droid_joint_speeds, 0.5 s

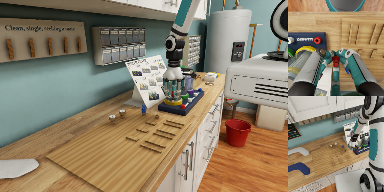R joints 7 33 122 0 25 -54, 490 -50 121, 0 0 -100, 68 73 0, 15, tips 0 -15 146, 14 -5 146, 9 13 146, -10 13 147, -15 -5 146. Torso joints 889. Base. Camera 20 645 416, 66 -68 -33, -72 -69 -3

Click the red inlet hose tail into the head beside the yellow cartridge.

[0.32, 0.07, -0.03, 0.00, -0.04, -0.32, 0.82, 0.000, 0.008, -0.007, -0.008, 0.005, -0.012, -0.007, -0.008, -0.015, 0.007, -0.008, -0.015, 0.008, 0.004, -0.013, 0.000, 0.000, 0.000, 0.000]
